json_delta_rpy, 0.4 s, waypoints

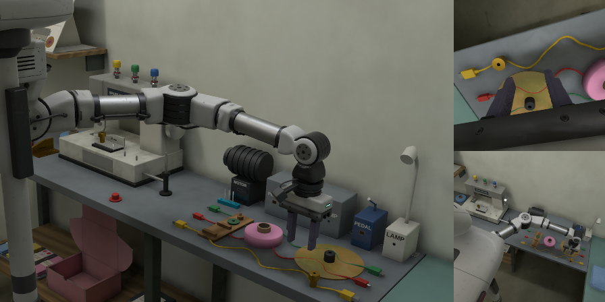R 594 -529 89, -1 1 -100, 4 100 0, 46. Base. Camera -464 -1099 708, 75 57 -33, 61 -79 5

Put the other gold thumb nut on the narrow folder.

{"arm": {"position": {"x": -19.0, "y": -52.8, "z": -5.4}, "rotation": {"roll": -0.1, "pitch": -0.2, "yaw": 14.2}}}
